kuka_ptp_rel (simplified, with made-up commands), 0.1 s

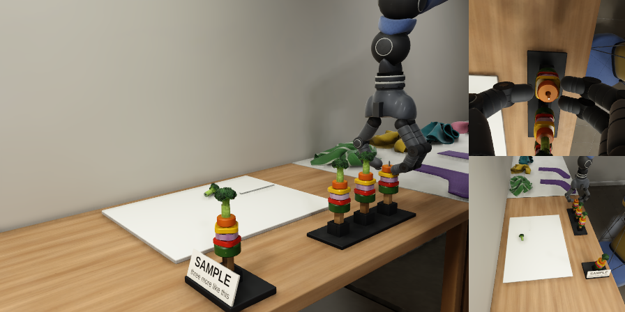R joints 131 55 -128 142 -71 13 12, 488 -297 107, -3 1 -100, -94 35 3, 33, tips 0 -29 158, 15 27 160, -15 27 160. Torso joints 627. Camera 291 642 349, 52 -82 -21, -85 -53 -4

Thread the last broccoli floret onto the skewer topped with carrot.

PTP_REL {A1 0.53, A2 0.04, A3 0.36, A4 0.11, A5 -0.28, A6 0.74, A7 0.14}
GRIP(33.9)
